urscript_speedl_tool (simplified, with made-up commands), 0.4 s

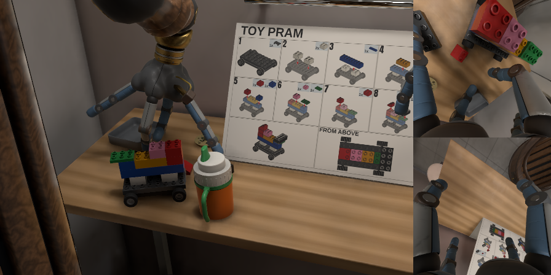R 365 495 880, 0 100 0, -78 0 62, 195, tips 0 -110 179, 109 0 179, 0 109 179, -109 0 179. L -183 644 1186, -31 95 -10, -24 -18 -95, 45, tips 0 32 179, 146 0 157, 0 -33 179, -147 0 157. Base. Camera 716, -5 48 88, 99 10 0

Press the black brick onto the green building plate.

right: speedl(in_tool([0.001, -0.001, 0.000, 0.00, 0.00, 0.00]), a=5)
right: rq_move(0)
right: set_thumb([0.000, 0.000, 0.000])
right: set_index([0.000, 0.000, 0.000])
right: set_middle([0.000, 0.000, 0.000])
right: set_ring([0.000, 0.000, 0.000])
left: speedl(in_tool([0.000, 0.000, 0.003, -0.01, -0.01, 0.00]), a=5)
left: rq_move(197)
left: set_thumb([0.000, 0.000, 0.000])
left: set_index([0.000, 0.000, 0.000])
left: set_middle([0.000, 0.000, 0.000])
left: set_ring([0.000, 0.000, 0.000])
set_base([0.000, 0.000, 0.000])
